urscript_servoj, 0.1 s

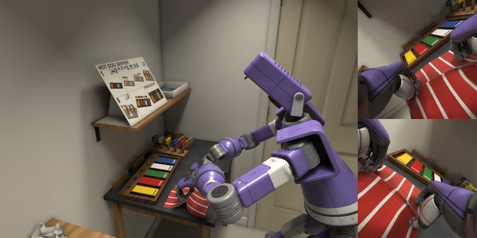R joints 71 24 -68 104 16 -84 65, 512 -19 34, 0 -1 -100, 100 3 0, 40, tips 15 19 124, 21 74 126, 4 74 125, -13 75 122. L joints 88 48 -86 114 29 -71 78, 508 142 52, -1 0 -100, -100 -4 1, 0, tips 18 -51 119, 21 -65 124, 4 -58 123, -13 -61 122. Torso joints 425. Base. Camera 162 988 792, 38 -86 -34, -92 -40 -2
servoj([1.2338, 0.4207, -1.1803, 1.8152, 0.2783, -1.4575, 1.1432]) # right
rq_move(150) # right
set_thumb([0.015, 0.019, 0.124]) # right
set_index([0.021, 0.074, 0.126]) # right
set_middle([0.004, 0.074, 0.125]) # right
set_ring([-0.013, 0.075, 0.122]) # right
servoj([1.5383, 0.8365, -1.5064, 1.9889, 0.5145, -1.2405, 1.3616]) # left
rq_move(255) # left
set_thumb([0.018, -0.051, 0.119]) # left
set_index([0.021, -0.065, 0.124]) # left
set_middle([0.004, -0.058, 0.123]) # left
set_ring([-0.013, -0.061, 0.122]) # left
set_torso([0.425])
set_base([0.000, 0.000, 0.0000])

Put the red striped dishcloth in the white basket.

servoj([1.2327, 0.4238, -1.1733, 1.8191, 0.2914, -1.4568, 1.1415]) # right
rq_move(151) # right
set_middle([0.004, 0.074, 0.126]) # right
set_ring([-0.013, 0.075, 0.121]) # right
servoj([1.5439, 0.8377, -1.5022, 1.9950, 0.5233, -1.2483, 1.3575]) # left
set_thumb([0.017, -0.055, 0.117]) # left
set_index([0.021, -0.059, 0.123]) # left
set_middle([0.004, -0.056, 0.123]) # left
